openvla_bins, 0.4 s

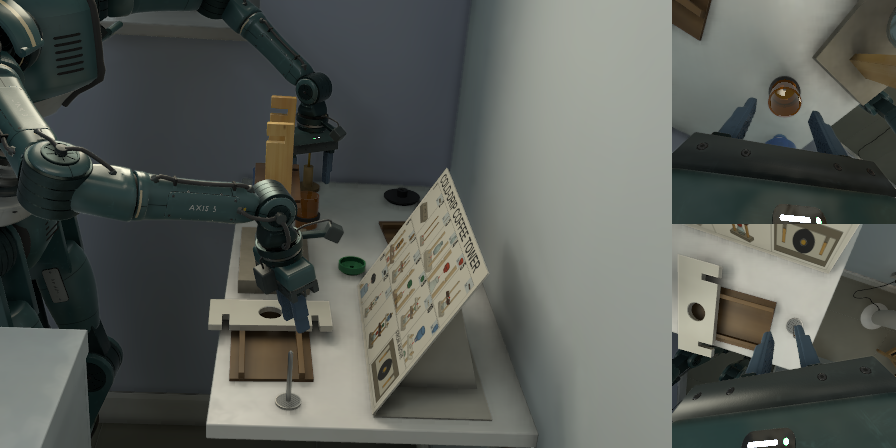R -63 146 1439, 14 83 55, 53 40 -74, 30. L -60 -97 2046, -6 91 42, -87 15 -46, 74. Base. Camera 890, 6 -90 -42

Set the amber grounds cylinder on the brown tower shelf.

128 139 122 125 137 130 70 128 128 128 128 128 128 171 128 128 128
